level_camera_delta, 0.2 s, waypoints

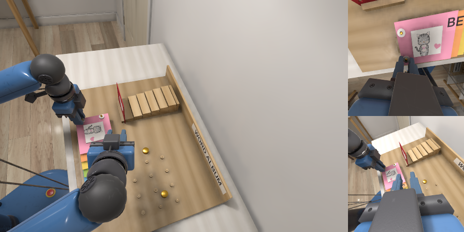R -81 498 262, -7 57 82, 100 0 9, 24. L -236 626 387, 11 99 0, 0 0 -100, 16. Base. Camera 692, 12 82 56, 99 -14 0

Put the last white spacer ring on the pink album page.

R500504506500500500499 L501502500500500500484 B500500500
